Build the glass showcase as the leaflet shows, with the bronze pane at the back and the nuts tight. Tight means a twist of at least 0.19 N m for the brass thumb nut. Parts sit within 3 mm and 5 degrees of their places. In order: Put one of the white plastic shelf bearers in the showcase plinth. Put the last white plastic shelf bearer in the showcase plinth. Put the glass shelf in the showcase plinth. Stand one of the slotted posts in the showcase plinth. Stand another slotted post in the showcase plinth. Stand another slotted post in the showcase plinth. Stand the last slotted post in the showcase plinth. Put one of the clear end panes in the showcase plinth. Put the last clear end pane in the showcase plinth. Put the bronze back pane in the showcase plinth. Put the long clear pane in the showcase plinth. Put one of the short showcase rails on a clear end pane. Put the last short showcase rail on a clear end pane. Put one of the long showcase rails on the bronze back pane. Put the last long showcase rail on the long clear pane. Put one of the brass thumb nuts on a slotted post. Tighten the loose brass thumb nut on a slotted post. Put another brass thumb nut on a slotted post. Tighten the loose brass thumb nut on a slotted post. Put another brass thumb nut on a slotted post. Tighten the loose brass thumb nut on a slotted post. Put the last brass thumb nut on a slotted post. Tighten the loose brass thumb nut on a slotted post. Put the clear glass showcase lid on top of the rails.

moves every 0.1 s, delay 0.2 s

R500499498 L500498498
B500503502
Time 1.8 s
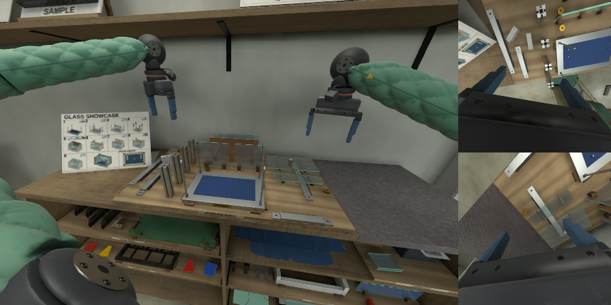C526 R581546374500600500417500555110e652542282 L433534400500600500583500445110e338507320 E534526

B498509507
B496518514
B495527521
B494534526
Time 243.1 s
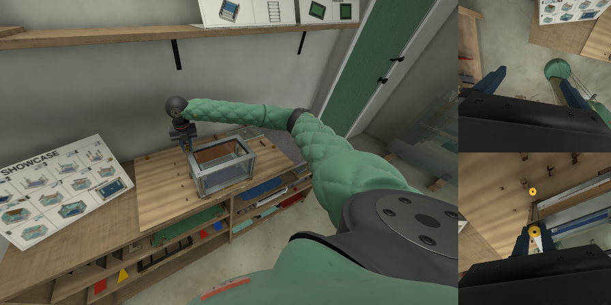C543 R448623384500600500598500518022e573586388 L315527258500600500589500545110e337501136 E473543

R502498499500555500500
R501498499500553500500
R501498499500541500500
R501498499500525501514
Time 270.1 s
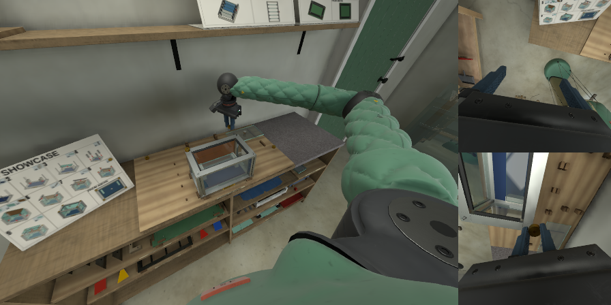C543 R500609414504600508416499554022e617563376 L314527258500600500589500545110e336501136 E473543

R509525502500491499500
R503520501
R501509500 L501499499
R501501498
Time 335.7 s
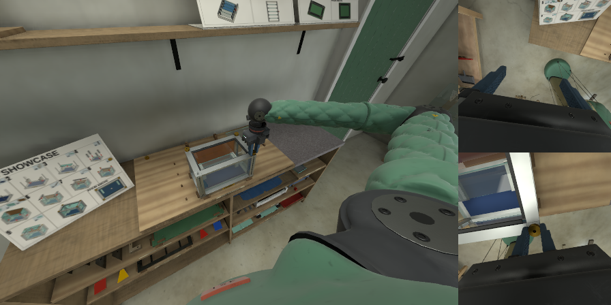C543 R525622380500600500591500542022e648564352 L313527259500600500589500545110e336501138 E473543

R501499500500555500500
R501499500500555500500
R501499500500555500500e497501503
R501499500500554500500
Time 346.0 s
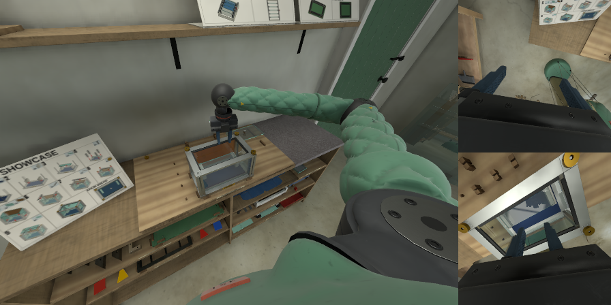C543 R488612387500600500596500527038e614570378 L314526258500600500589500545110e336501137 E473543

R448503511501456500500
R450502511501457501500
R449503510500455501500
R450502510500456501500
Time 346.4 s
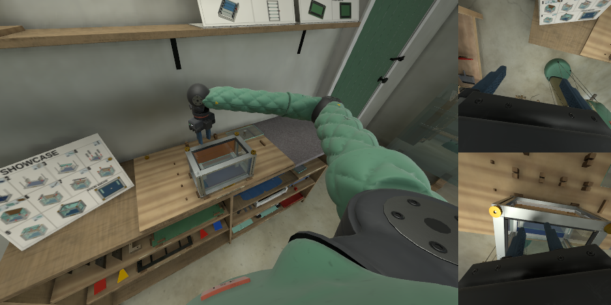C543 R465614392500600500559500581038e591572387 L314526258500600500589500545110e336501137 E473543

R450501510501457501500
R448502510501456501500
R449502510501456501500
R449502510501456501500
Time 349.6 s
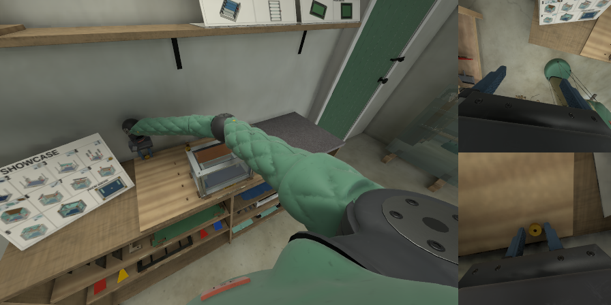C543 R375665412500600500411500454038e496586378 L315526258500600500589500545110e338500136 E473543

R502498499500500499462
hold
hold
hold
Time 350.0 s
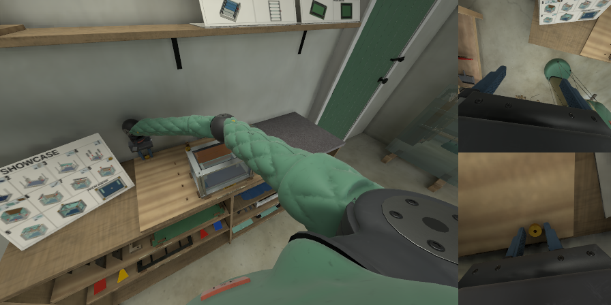C543 R375665412501600500411500454026e495586378 L315526258500600500589500545110e338500136 E473543

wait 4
R501497499
hold
hold
hold
R507495496500499501500
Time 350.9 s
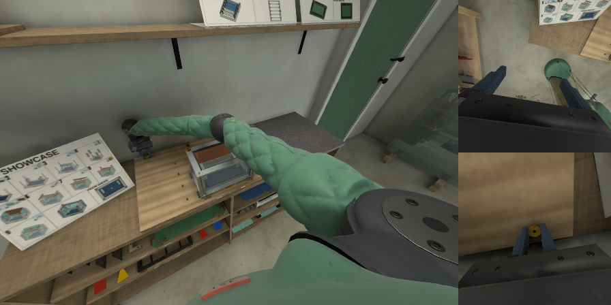C543 R374665412501600500411500454024e495586378 L315526258500600500589500545110e338500136 E473543

R515490491500496501500
R526484484500493500500
R535478477500489500500
R541475473500487500500
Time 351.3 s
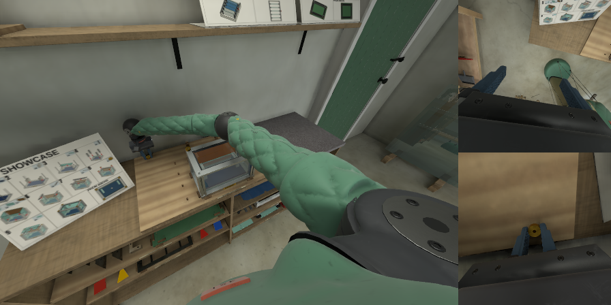C543 R379662409500600500413500450024e500586380 L315526258500600500589500545110e338500136 E473543

R544473470499486499500
R543473470499486499500
R544473470499486499500
R544475470499486499500
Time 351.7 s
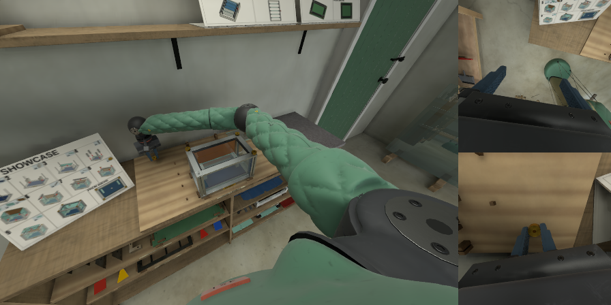C543 R395652397500600501425501434024e519581388 L315526258500600500589500545110e338500136 E473543

R545473470499486500500
R544473471499486500500
R545473470499486499500
R545473470499486499500
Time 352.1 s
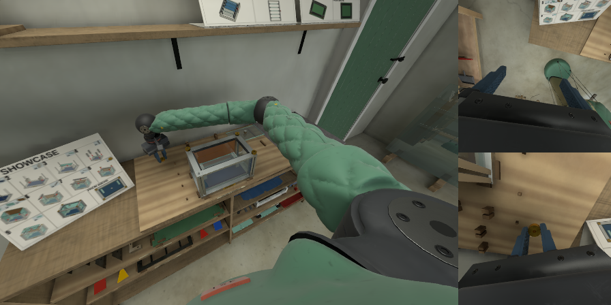C543 R414640384499600501440500420024e538575392 L315526258500600500589500545110e338500136 E473543

R544473470499486499500
R544473470499486499500
R544474470499486499500
R544473471499486500500
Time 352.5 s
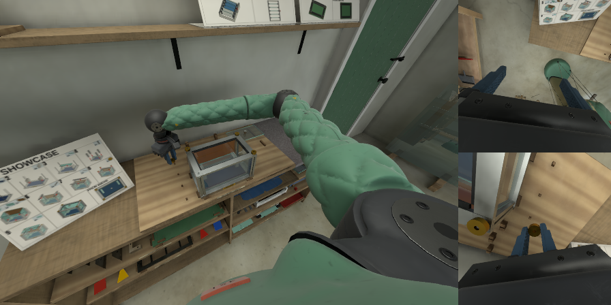C543 R433629371500600501459500409024e555569394 L315526258500600500589500545110e337501137 E473543

R544473470499486500500
R545473470500486499500
R544475471500486499500
R537487475499488499500
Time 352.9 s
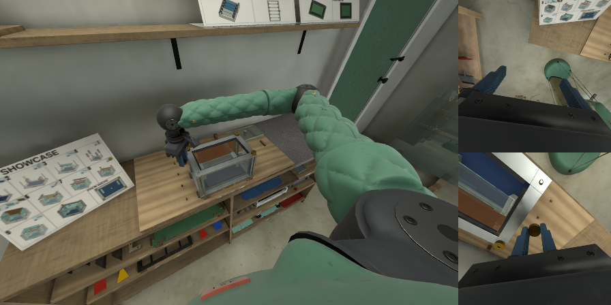C543 R451618359500600500479500402024e572564393 L314526258500600500589500545110e337501137 E473543

R530501480499490499500
R517511489
R505514497
R501509500
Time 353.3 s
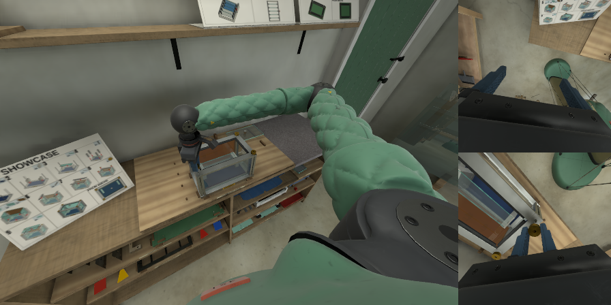C543 R465615349500600500495500400024e584561391 L314526258500600500589500545110e336501137 E473543

hold
hold
hold
R502500499
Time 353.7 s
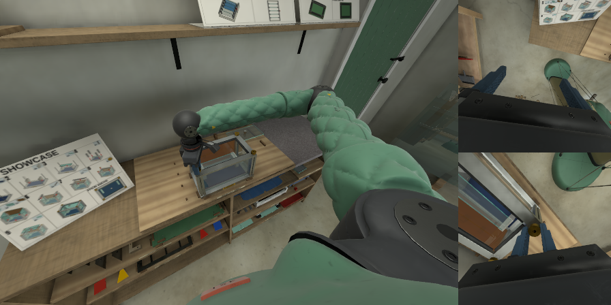C543 R466618349501600500495500400024e585563390 L314526258500600500589500545110e337501137 E473543

R502502499500500501500
R501503499
hold
R501500499
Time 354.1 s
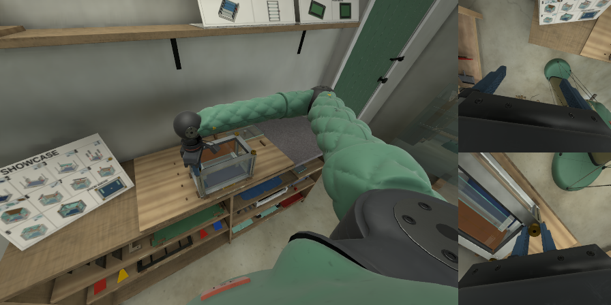C543 R466619349500600500495500400024e585564390 L314526258500600500589500545110e337501137 E473543

hold
R502500499
hold
hold
hold
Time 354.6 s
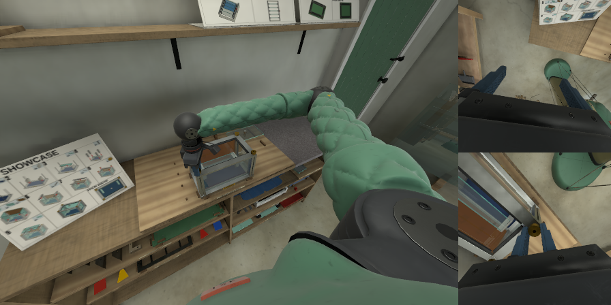C543 R466620349500600500495500400024e585564390 L314526258500600500589500545110e337501137 E473543

R501500500
R501501500
R501502500
R501504500
R501499500
hold
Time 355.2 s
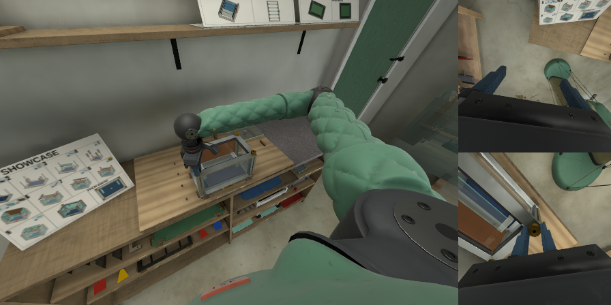C543 R466620349500600500495500400024e585565390 L314526259500600500589500545110e336501137 E473543

hold
hold
hold
hold
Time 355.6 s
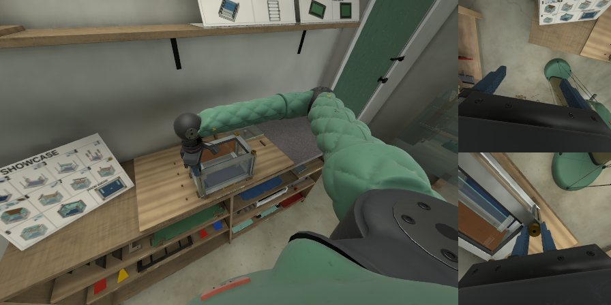C543 R466620349500600500495500400023e585565390 L314526259500600500589500545110e337500137 E473543

hold
R501498500
R501498500
hold
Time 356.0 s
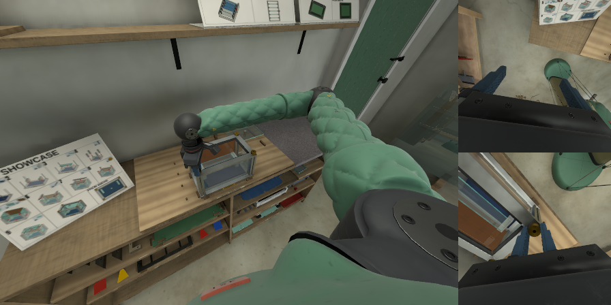C543 R466620349500600500495500400023e585565390 L314526258500600500589500545110e337501137 E473543

R501498499
hold
R502499498
hold
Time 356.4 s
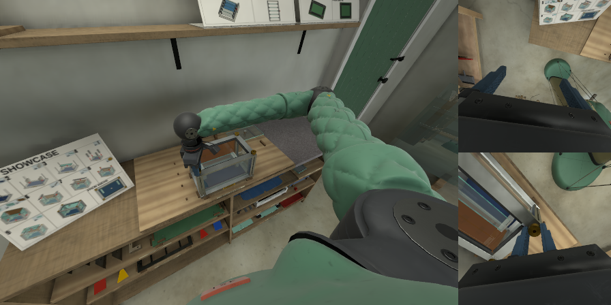C543 R466620349500600500495500400023e585564390 L314526258500600500589500545110e337501137 E473543

R503499500
R502499501
hold
R500499500
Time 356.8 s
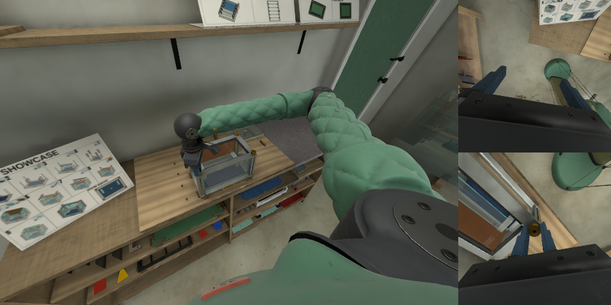C543 R466620349500600500495500400023e585565390 L314526258500600500589500545110e337501137 E473543

hold
R501500499
R502501499
R502502499
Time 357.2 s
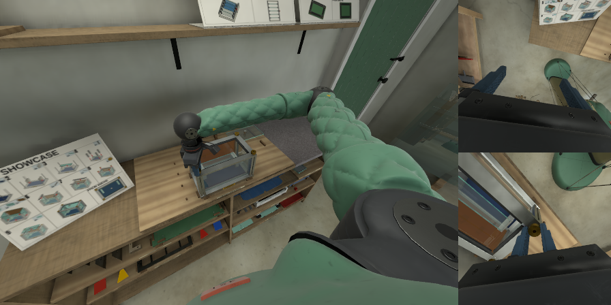C543 R466620349500600500495500400023e585565390 L314526258500600500589500545110e337501137 E473543

R502503499
R502502499
hold
hold
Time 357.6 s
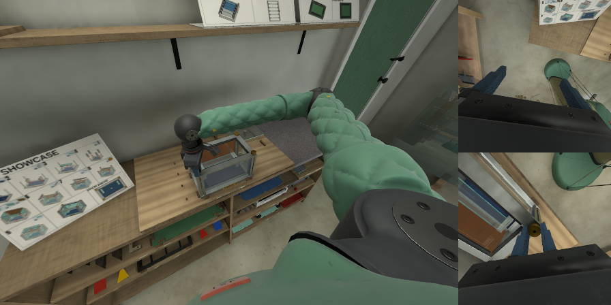C543 R466622349500600500495500400023e585565390 L314526258500600500589500545110e337501137 E473543

R502499499500523500500
R502499499500546500500
R502499499500555500500
R502499500500554500500e497505500
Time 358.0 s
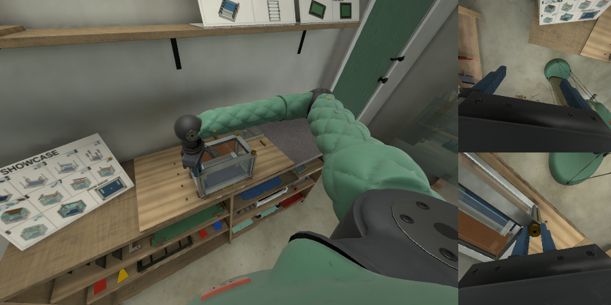C543 R466622349500600500471500404023e585566390 L314526258500600500589500545110e337501137 E473543

R502499500500554500500
R502499500500555500500
R502499500500555500500
R502499499500555500500e497507500
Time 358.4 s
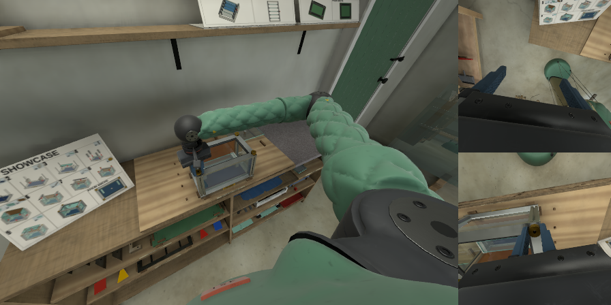C543 R466622349500600500410500456023e585569389 L314527258500600500589500545110e337501137 E473543

R502499499500554500500
R502499499500555500500
R502499499500555500500e498507500
R502499499500555500500
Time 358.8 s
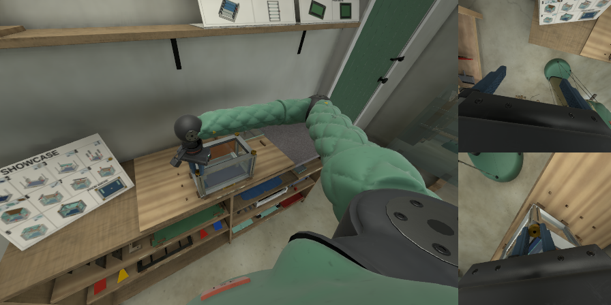C543 R466622349500600500407500537023e585572389 L314526258500600500589500545110e337501137 E473543

R502499499500555500500
R502499499500555500500
R502499499500556500500e496509499
R502499499500555500500
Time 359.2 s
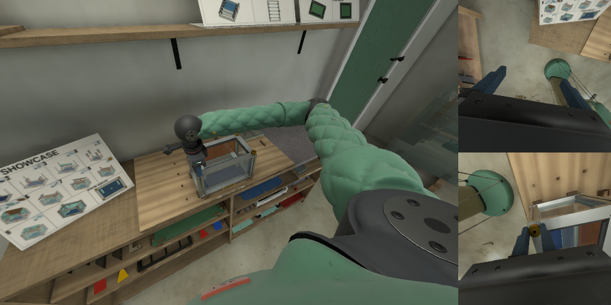C543 R466622349500600500465500594023e585575388 L314526258500600500589500545110e337501137 E473543

R502499499500555500500
R502499499500554500500e496508499
R502499499500555500500
R502499499500554500500
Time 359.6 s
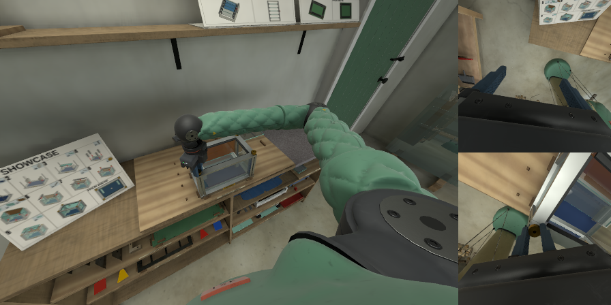C543 R466622349500600500547500588023e585579388 L314526258500600500589500545110e337501137 E473543

R502499499500554500500e496508499
R502499499500555500500
R502499499500555500500
R502499499500555500500
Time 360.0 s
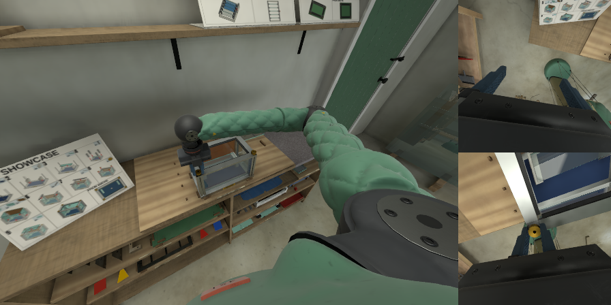C543 R466622349500600500597500526023e585582387 L314526258500600500589500545110e337501137 E473543

R502499499500555500500e496508499
R502499499500551500500
R501499499500535500500
R501499499500514500514
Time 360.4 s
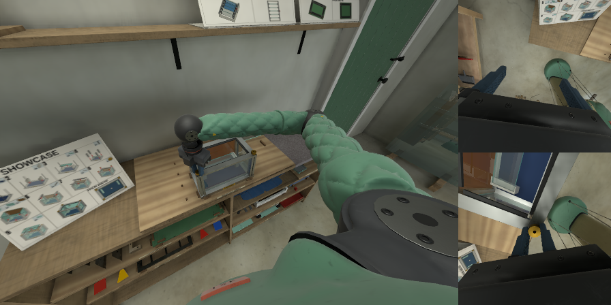C543 R466622349500600500584500446023e585586386 L314526258500600500589500545110e337501137 E473543

R502499499500486500512
R502499499500461500500
R501499500500450500500
R501499500500448500500e498490503
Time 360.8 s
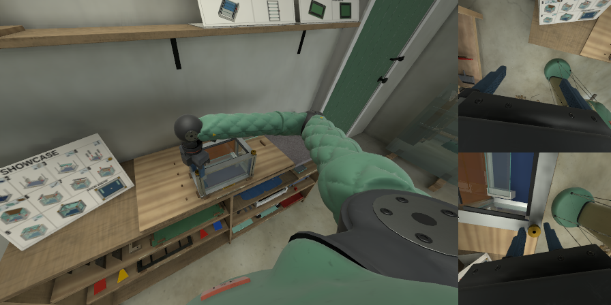C543 R466622349500600500582500443037e584587386 L314526258500600500589500545110e337501137 E473543

R501498500500447501500
R502498499500448501500
R502499499500448500500
R501498500500448500500
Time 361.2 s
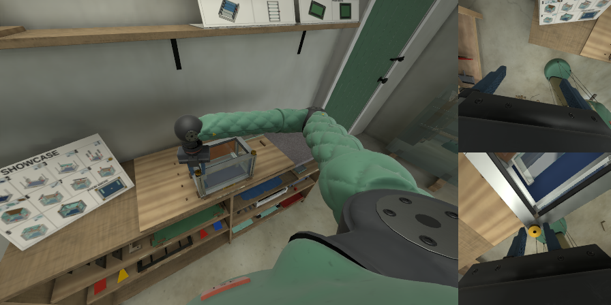C543 R466622349500600500598500518035e585583387 L314527258500600500589500545110e337501137 E473543

R501499500500449500500e497491503
R501499499500449500500
R501498499500449501500
R502498499500449501500
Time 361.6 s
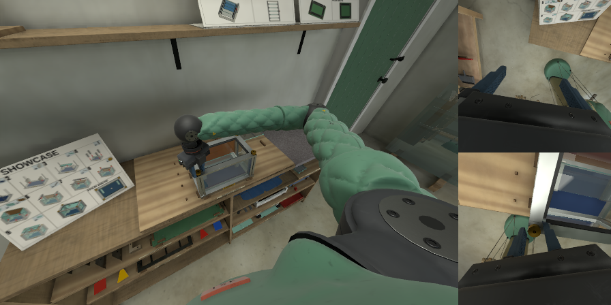C543 R466622349500600500555500583035e585580388 L314526258500600500589500545110e337501137 E473543

R502499500500447500500e498492502
R501499500500447500500
R501498500500448500500
R502499499500448500500
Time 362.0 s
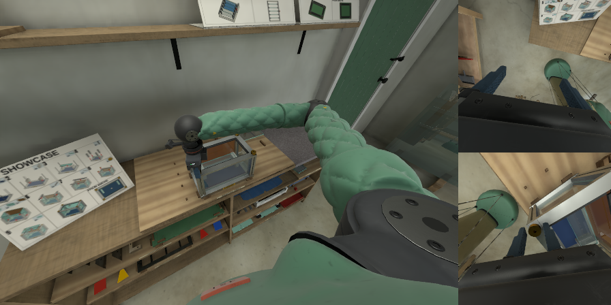C543 R466622349500600500480500598035e585577388 L314526258500600500589500545110e337501137 E473543

R502499499500448500500e497492502
R501499499500449500500
R501498500500448500500
R502498500500447500500
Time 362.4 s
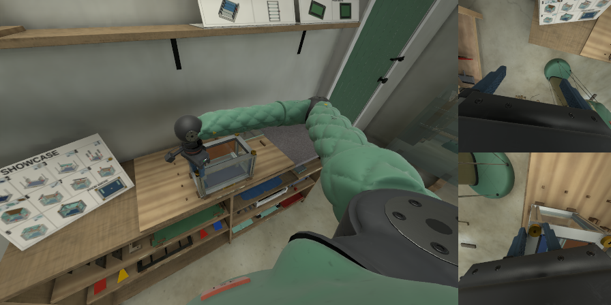C543 R466622349500600500417500556035e585573389 L314526258500600500589500545110e337501137 E473543

R502499500500448500500
R501499499500449500500e496493502
R501499499500448500500
R501498499500449500500
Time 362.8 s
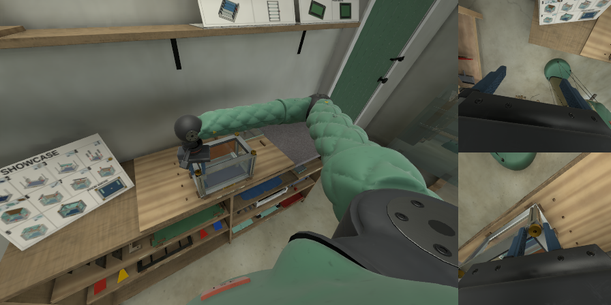C543 R466622349500600500402500479035e585571389 L314526258500600500589500545110e337501137 E473543

R502499500500449500500
R502499500500448500500e499492502
R502498500500448500500
R501498499500452500500
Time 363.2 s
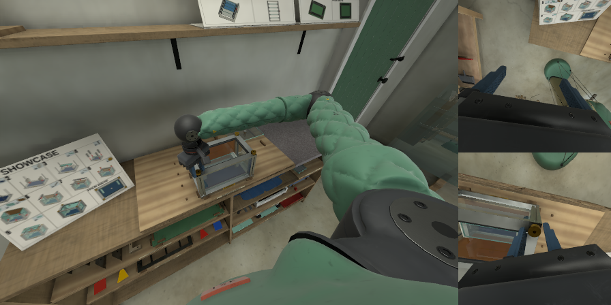C543 R466622349500600500446500416035e585568390 L314526258500600500589500545110e337501137 E473543

R501499499500470500500
hold
hold
hold
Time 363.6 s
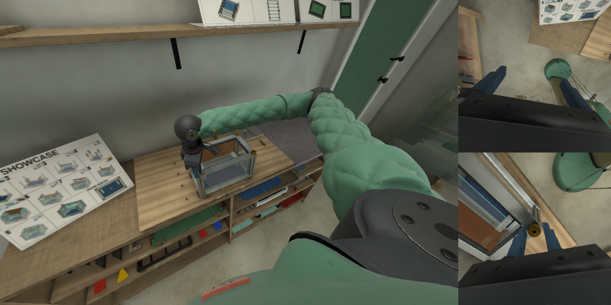C543 R466621349500600500500500400035e585565390 L314526258500600500589500545110e337500137 E473543

R502499500500523500466
R502499500500546500500
R501499499500554500500e496507500
R501499499500554500500
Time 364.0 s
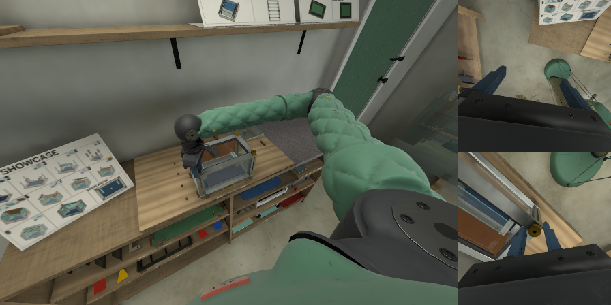C543 R466621349500600500475500403035e585566390 L314526258500600500589500545110e337500137 E473543

R501499500500554501500
R501499500500555501500e497506499
R501499500500555500500
R501499500500555500500
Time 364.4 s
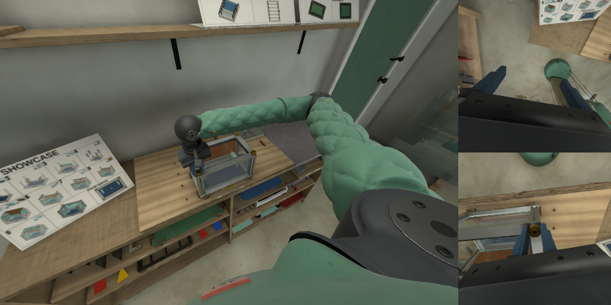C543 R466622349500600500412500453024e585569389 L314526258500600500589500545110e337501137 E473543

R502499500500555500500
R502499500500554500500e498506500
R502499500500554500500
R502499500501555500500
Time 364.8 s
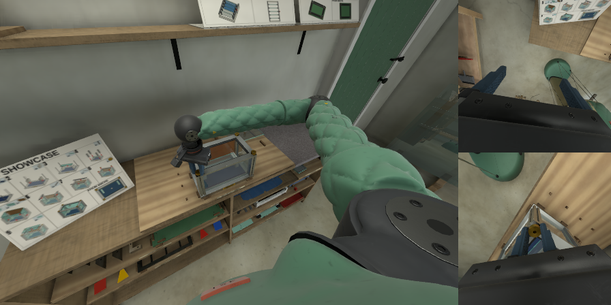C543 R466622349500600500406500534024e585572389 L314527259500600500589500545110e337501137 E473543

R502499500501555500500
R502499500500555500500e497506500
R502499500500555500500
R503499500500554500500
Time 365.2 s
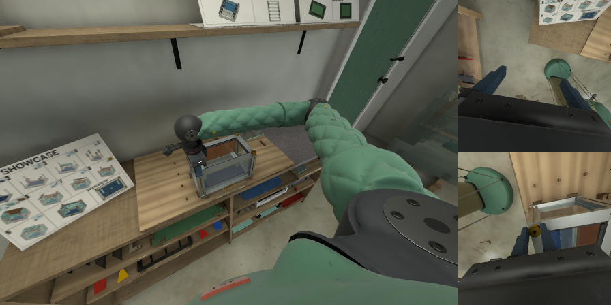C543 R466622349500600500462500593024e585575389 L314526258500600500589500545110e337500137 E473543

R503499499500554500500
R503499499500555500500
R503499499500555500500e496507499
R502499499500555500500
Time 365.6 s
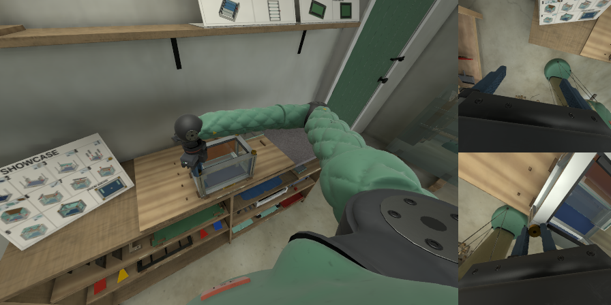C543 R466621349500600500542500591024e586578388 L314526258500600500589500545110e337500137 E473543

R502499499500554500500
R502499499500555500500
R502499499500555500500e496508499
R502499499500554500500
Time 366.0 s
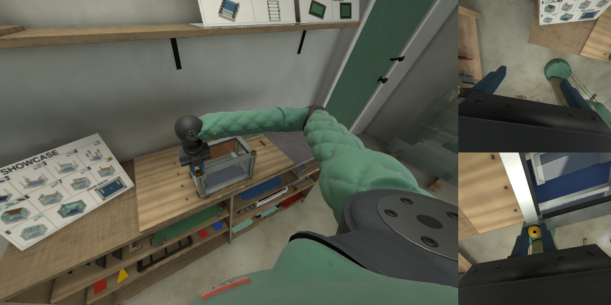C543 R466622349500600500596500529024e585582387 L314526258500600500589500545110e337500137 E473543

R502499499500555500500
R502499499500553500500e496509499
R502499499500539500500
R501499499500519500514
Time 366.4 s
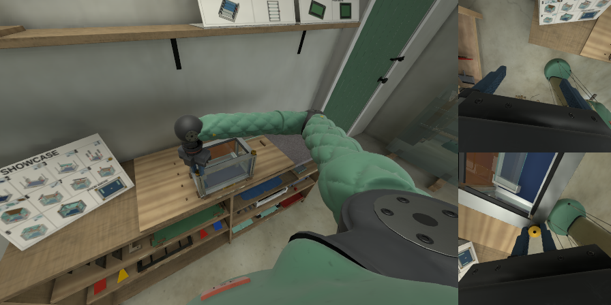C543 R466622349500600501586500450024e585586386 L314526258500600500589500545110e337501137 E473543

R501499499500489500510
R501499499500462500500
R501499499500450500500
R501498499500448500500e499491503
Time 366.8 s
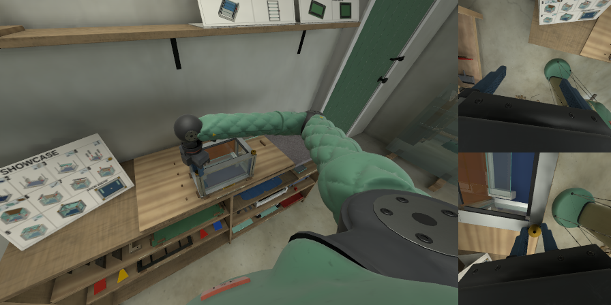C543 R466622349500600501582500443034e584587386 L314526258500600500589500545110e337501137 E473543

R502498500500448500500
R502499500500448500500
R502499499499448500500e498493502
R501498499500448500500
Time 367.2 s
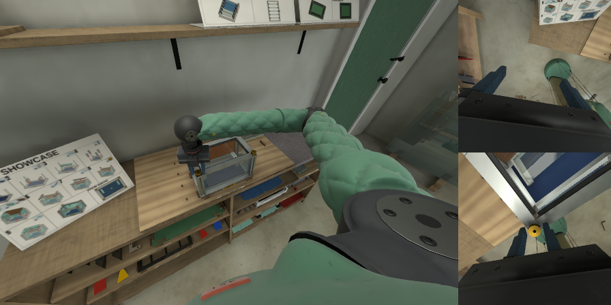C543 R466622349500600501598500518034e585583387 L314526258500600500589500545110e337501137 E473543

R501499500500449501500
R501499499500448500500e500492503
R502498499500448500500
R501498500500447500500
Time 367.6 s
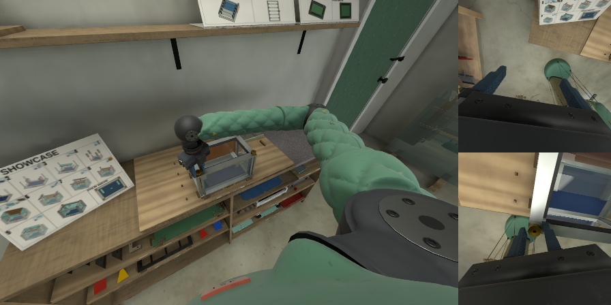C543 R466622349500600500557500582034e585580387 L314526258500600500589500545110e337501137 E473543

R501499500500448500500
R501499499500449500500e499492503
R502499499500448500500
R502499500500449500500
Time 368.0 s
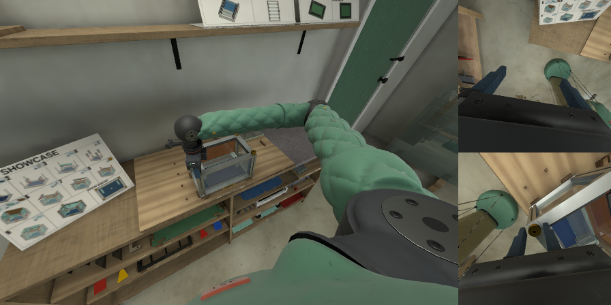C543 R466622349500600500480500598034e585577388 L314526258500600500589500545110e337501137 E473543

R501499500500449500500
R501498499500448500500
R501498499500448500500e497492502
R502499499500449500500
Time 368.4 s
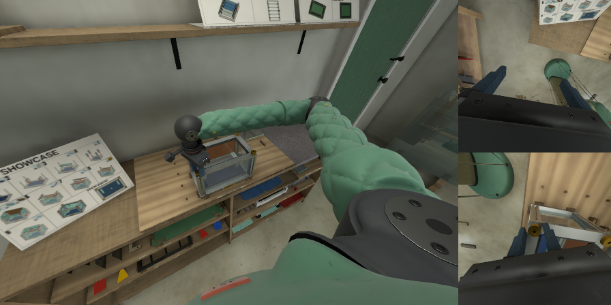C543 R466622349500600501417500555034e585573389 L314526258500600500589500545110e337500137 E473543

R502499500500448500500
R502499500500448500500
R501499500500448500500e497493502
R501499499500448500500
